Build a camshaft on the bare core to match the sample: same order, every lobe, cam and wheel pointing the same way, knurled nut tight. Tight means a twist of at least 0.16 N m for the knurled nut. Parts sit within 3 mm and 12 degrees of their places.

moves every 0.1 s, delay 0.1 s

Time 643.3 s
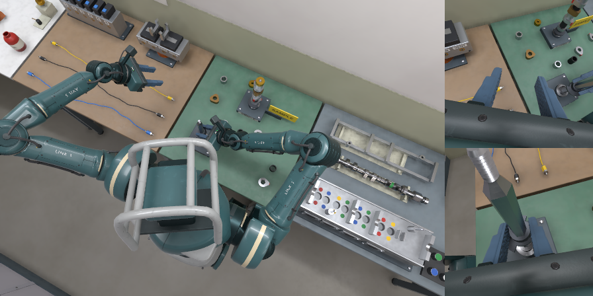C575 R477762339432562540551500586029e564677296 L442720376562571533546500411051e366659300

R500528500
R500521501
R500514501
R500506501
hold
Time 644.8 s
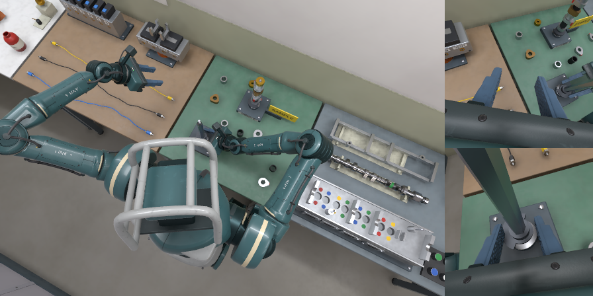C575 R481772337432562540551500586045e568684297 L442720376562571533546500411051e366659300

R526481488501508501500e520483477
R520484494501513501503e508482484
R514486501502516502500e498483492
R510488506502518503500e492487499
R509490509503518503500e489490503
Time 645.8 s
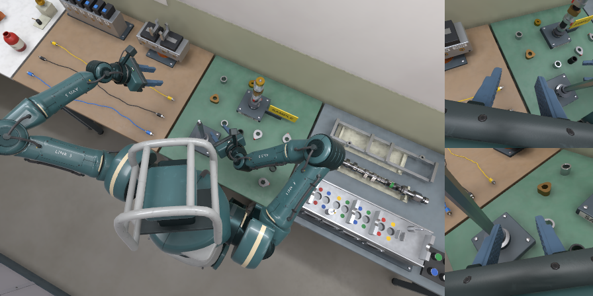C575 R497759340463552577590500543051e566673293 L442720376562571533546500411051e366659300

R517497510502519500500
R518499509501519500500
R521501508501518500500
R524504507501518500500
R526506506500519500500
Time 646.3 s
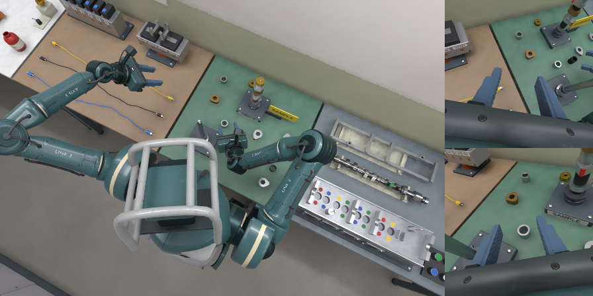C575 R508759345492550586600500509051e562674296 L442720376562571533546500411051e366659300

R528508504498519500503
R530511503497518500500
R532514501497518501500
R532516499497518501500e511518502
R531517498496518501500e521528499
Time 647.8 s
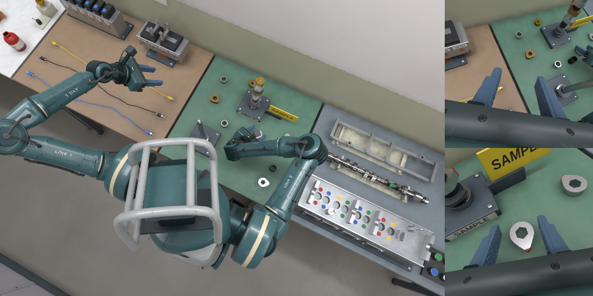C575 R541781344556562555570500428054e568701301 L442720376562571533546500411051e366659300

hold
hold
R500506500
R501511501
R501512501
R501510501
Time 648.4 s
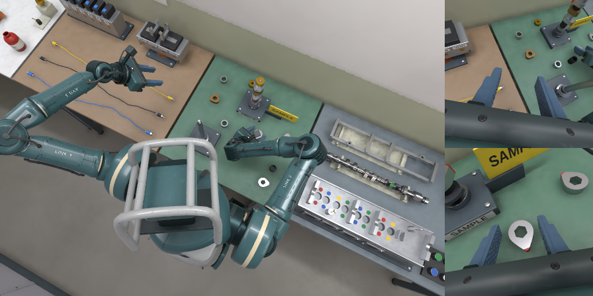C575 R541784344556562555570500428054e567703302 L442720376562571533546500411051e366659300

R500506500
hold
hold
R500500500500501500478
hold
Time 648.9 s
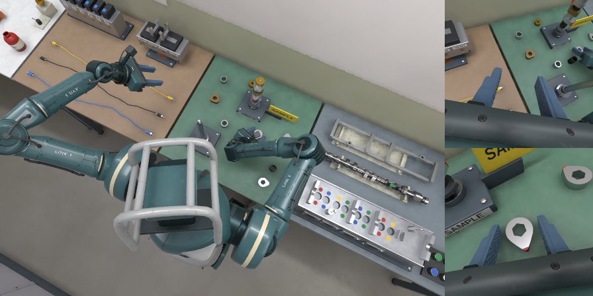C575 R541786344556562555570500428054e567705302 L442720376562571533546500411051e366659300

R500500500500500500500
hold
hold
hold
R500498500
R498487500500497500500
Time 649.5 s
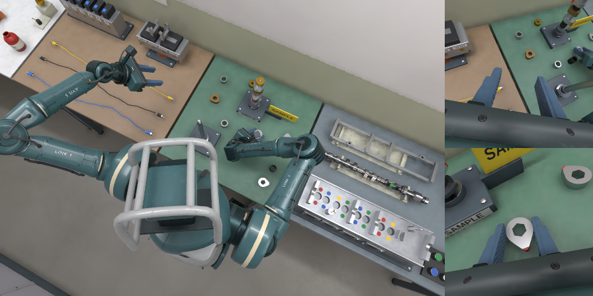C575 R541786344557562555569500428038e567705302 L442720376562571533546500411051e366659300

R496475499500494500500
R494471502500489500500
R493472506500484499500
R491474509500482499500e508471487
R489477510500481500500e508473486
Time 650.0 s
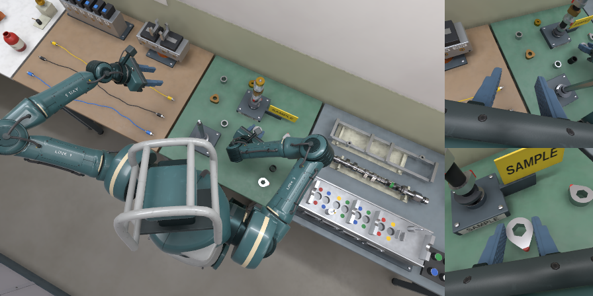C575 R539773346545562565582500443038e572691297 L442720376562571533546500411051e366659300

R487479510500481500500
R487479509500481500500
R486480508500482500500
R486480508501482500500
R485480506501481500500
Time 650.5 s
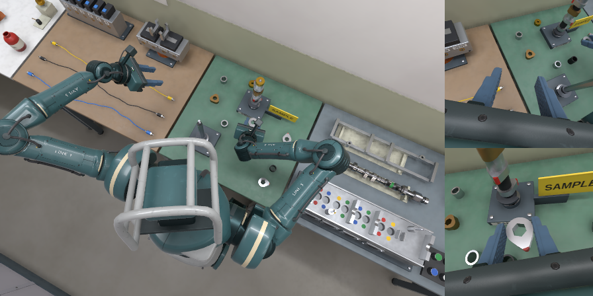C575 R531762351520562576597500475038e576680288 L442720376562571533546500411051e366659300

R484480504500481500500
R484480503500482500500
R484480501500482500500
R483480498500481500500
R483480497500481500500
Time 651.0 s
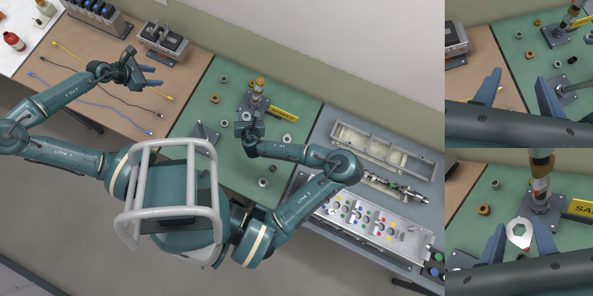C575 R522751353492561579599500511038e580671279 L442720376562571533546500411051e366659300

R483480495500482500500
R483480494500482500500
R483481492500481500500
R483481491500482500500
R483481489499482500500
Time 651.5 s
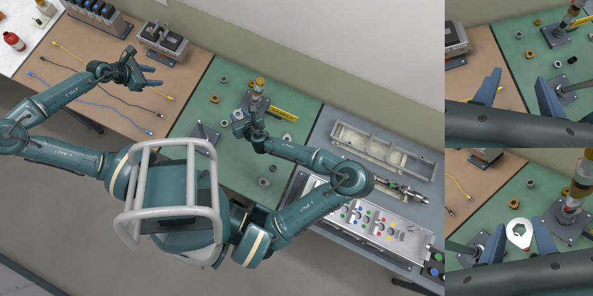C575 R513740350465561571589499545038e578662270 L442720376562571533546500411051e366659300

R482482488499481500500
R483483488500481500500
R484485488500482500500
R484486488500482500500
R484487488500482500500
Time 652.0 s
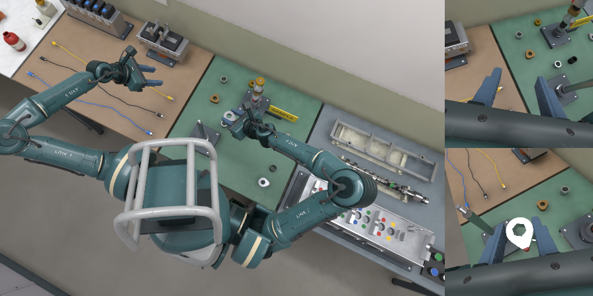C575 R504731343443562554568500573038e571652265 L442720376562571533546500411051e366659300

R485489489500482500500
R486491490500481500500
R486492491500481501500
R487494493500482501500
R488496495500482500500
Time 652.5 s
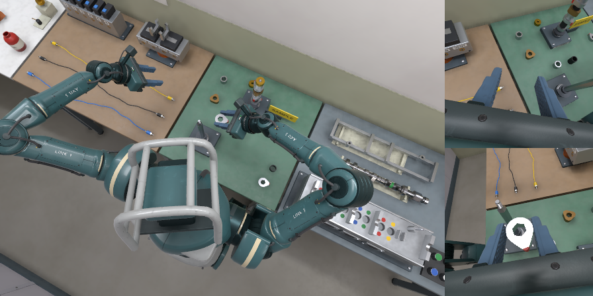C575 R495725338427561531539500592038e569651267 L442720376562571533546500411051e366659300

R489498496500483500500
R491499498500486500500
R494500499500491500500e494503510
R497500499500495500500e495501505
hold
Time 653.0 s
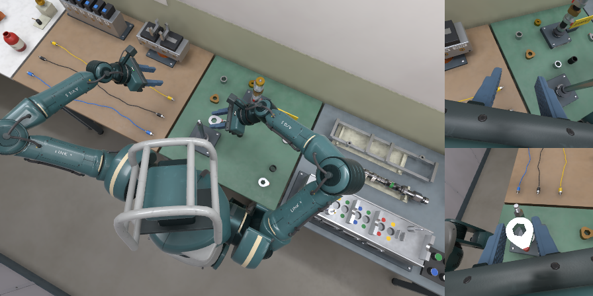C575 R491725336422562511514500599038e566653273 L442720376562571533546500411051e366659300

hold
R487500502
R475500504500501500500
R470501505
R472504505
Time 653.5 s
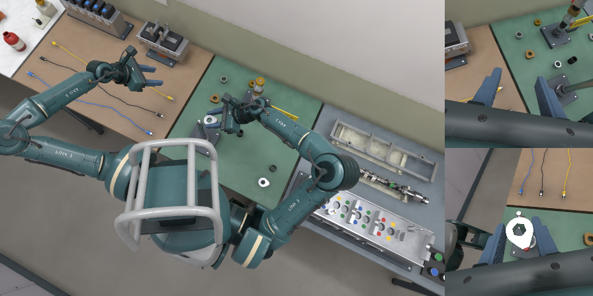C575 R484725337422562511514500599038e561653277 L442720376562571533546500411051e366659300

R483511503e491504513
R495516501e499507510
R500516499e504509508
R501516500e504509508
R501517500e503510509
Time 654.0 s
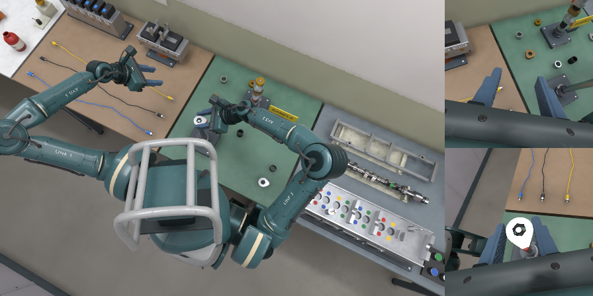C575 R477732338422562511514500599038e560657284 L442720376562571533546500411051e366659300

R500521500e504513510
R501528501e505518513
R501533501e506522516
R500536501e506526517
R501537501e505527516
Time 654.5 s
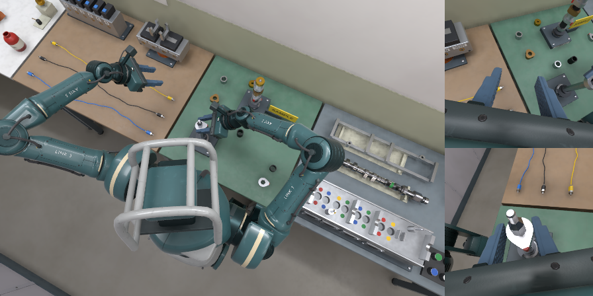C575 R477747338422562511514500599038e563668291 L442720376562571533547500411051e366659300

R501536501e505528515
R501535501e505529514
R501533501e503528512
R500529501e503525509
R500522501e501519507
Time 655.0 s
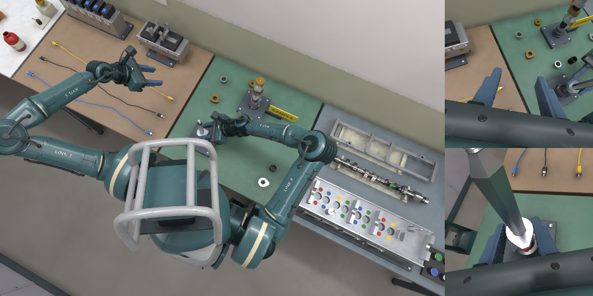C575 R477766338422562511514500599038e565684298 L442720376562571533546500411051e366659300

R500514501e501512504
R500507501e501506502
Re500503501
hold
hold
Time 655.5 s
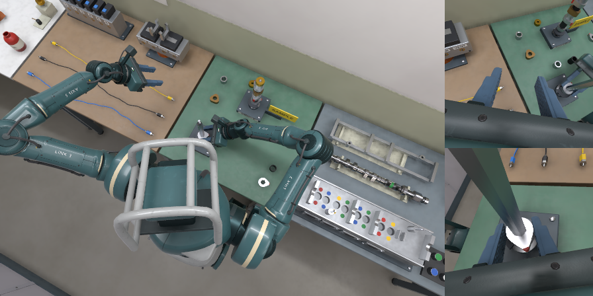C575 R477771338422562511514500599038e566687299 L442720376562571533546500411051e366659300

R500501501500500500516
hold
hold
hold
R502498499
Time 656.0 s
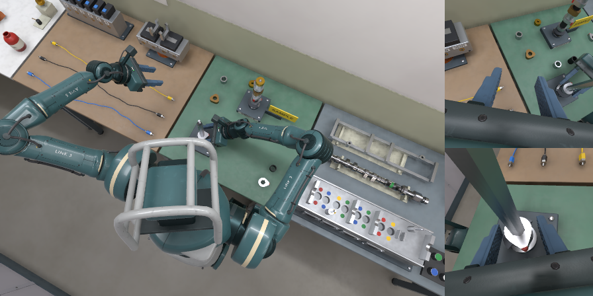C575 R478771338422562511514500599054e566687300 L442720376562571533546500411051e366659300

R512492498
R524486497500501500500
R533484498500505500500e520483478
R537486500500509501495e524487474
R535495504501512501500e526498476
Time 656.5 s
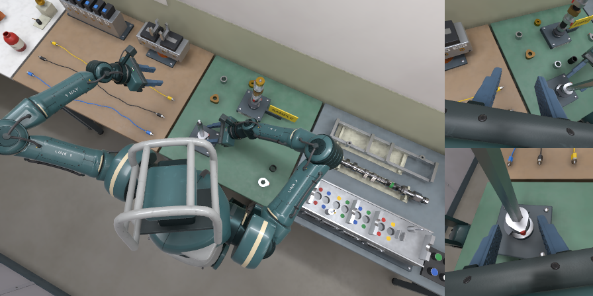C575 R489766337423562515519500598053e575681290 L442720376562571533546500411051e366659300

R532506509500515501497e525510481
R533512512500517501500e524515482
R536513512500518500500
R539513510500517499500
R538514508499516499500
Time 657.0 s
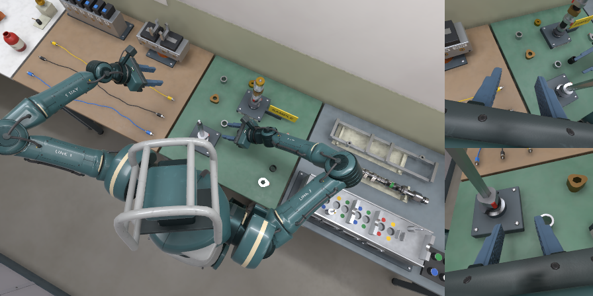C575 R508770342430561538548500588046e587688279 L442720376562571533546500411051e366659300

R528516507499514500500
R517515504500511500500
R508509502500506499500
hold
R500500501
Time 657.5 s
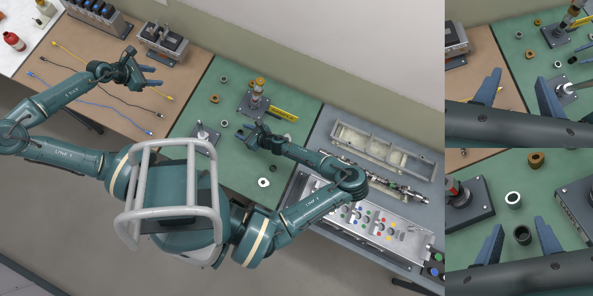C575 R519776344439562550564500577046e592694274 L442720376562571533546500411051e366659300

hold
R500501500
R499506500
R499512501
R499515501
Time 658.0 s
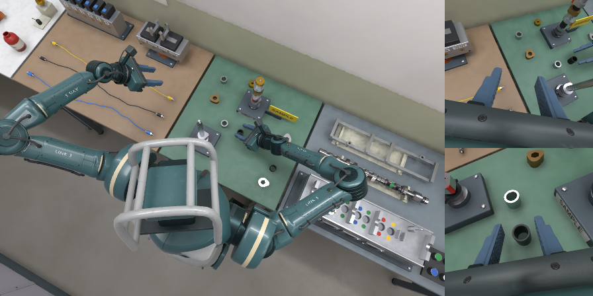C575 R519779345439562550564500577046e592697275 L442720376562571533546500411051e366659300

R499514501
R499512501
R499509501
R500505500
R500502500
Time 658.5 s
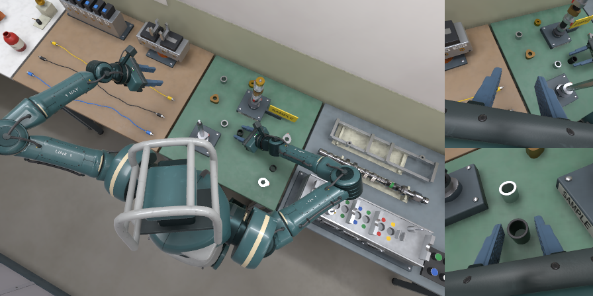C575 R519785345439562550564500577046e593703276 L442720376562571533546500411051e366659300

hold
R500500500500500500476
hold
hold
hold
